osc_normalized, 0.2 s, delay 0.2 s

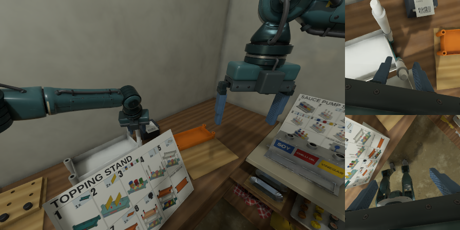R 383 -163 1264, 0 0 -100, 0 -100 0, 110. L 605 158 1057, 36 7 -93, 18 -98 -1, 44. Base. Camera 120 1 1430, 86 1 -51, 1 -100 0

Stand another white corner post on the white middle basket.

[0.000, 0.000, 0.000, 0.000, 0.000, 0.000, -1.00, -0.223, 0.111, 0.089, 0.002, -0.003, 0.068, 0.20, 0.000, 0.000, 0.000]
